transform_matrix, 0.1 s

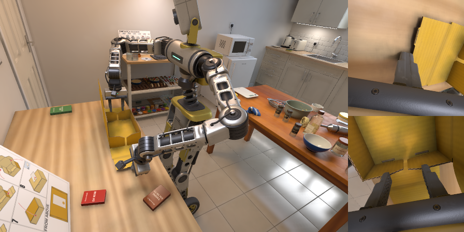R 400 -110 929, 1 0 -100, 100 -7 1, 53. L 426 282 867, 10 -45 -89, -6 -89 45, 0. Base. Camera 578 804 1466, -44 -73 -53, -88 47 10
right matrix: 0.073 0.997 0.011 0.400 0.997 -0.073 0.002 -0.110 0.003 0.011 -1.000 0.929; gripper: 0.053
left matrix: 0.993 -0.057 0.102 0.426 -0.005 -0.891 -0.453 0.282 0.117 0.449 -0.886 0.867; gripper: 0.000
base: 0.000 0.000 0.000

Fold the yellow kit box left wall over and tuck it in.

right matrix: 0.073 0.997 -0.001 0.398 0.997 -0.073 -0.001 -0.112 -0.001 -0.001 -1.000 0.918; gripper: 0.055
left matrix: 0.983 -0.055 0.176 0.426 0.055 -0.823 -0.565 0.277 0.176 0.565 -0.806 0.870
